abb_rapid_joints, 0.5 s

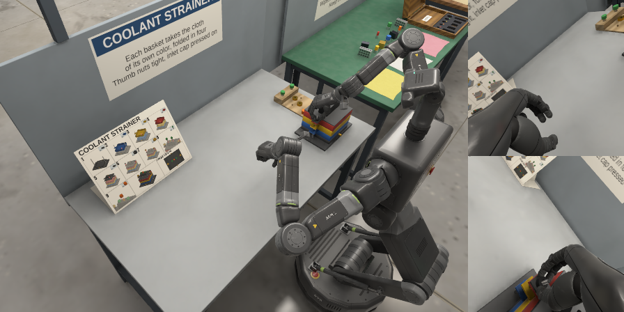R joints 131 37 -119 129 72 -55 73, 410 -77 153, 3 -4 -100, 90 43 1, 13, tips 14 33 124, 24 61 125, 6 61 125, -10 43 56, -22 42 51. L joints 54 76 -32 131 76 -80 42, 397 281 163, -1 -9 -100, -99 17 0, 28, tips 15 -25 124, 24 -68 125, 6 -69 125, -10 -40 66, -22 -39 59. Torso joints 271. Base. Camera -93 1021 1188, 45 -48 -75, -73 -68 0
T_ROB_R: MoveAbsJ [131.0,37.0,-119.0,128.6,71.9,-54.6,73.1], vmax, fine, tool0;
T_ROB_R: g_MoveTo 12.8;
T_ROB_R: Set_thumb [14.3,33.4,124.2];
T_ROB_R: Set_index [24.2,60.9,125.4];
T_ROB_R: Set_middle [6.0,61.5,125.1];
T_ROB_R: Set_ring [-9.8,43.0,55.7];
T_ROB_R: Set_little [-21.7,41.6,50.6];
T_ROB_L: MoveAbsJ [54.3,75.8,-31.8,130.8,75.7,-79.6,41.6], vmax, fine, tool0;
T_ROB_L: g_MoveTo 28.0;
T_ROB_L: Set_thumb [15.0,-25.5,124.5];
T_ROB_L: Set_index [23.8,-68.4,125.3];
T_ROB_L: Set_middle [6.3,-68.5,125.3];
T_ROB_L: Set_ring [-9.9,-40.0,66.0];
T_ROB_L: Set_little [-21.5,-39.1,59.4];
Set_torso [271.0];
Set_base [0.0,0.0,0.0];

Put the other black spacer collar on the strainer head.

T_ROB_R: MoveAbsJ [131.1,37.0,-118.9,128.6,71.9,-54.6,73.2], vmax, fine, tool0;
T_ROB_R: g_MoveTo 15.0;
T_ROB_R: Set_thumb [14.4,32.4,124.2];
T_ROB_R: Set_index [24.2,61.9,125.3];
T_ROB_R: Set_middle [6.0,62.6,125.2];
T_ROB_R: Set_ring [-10.0,43.2,55.5];
T_ROB_R: Set_little [-20.9,40.8,51.1];
T_ROB_L: g_MoveTo 28.5;
T_ROB_L: Set_thumb [15.1,-25.6,124.5];
T_ROB_L: Set_index [23.7,-67.7,125.5];
T_ROB_L: Set_middle [6.4,-67.8,125.5];
T_ROB_L: Set_ring [-10.0,-40.0,66.2];
T_ROB_L: Set_little [-20.6,-39.1,58.8];
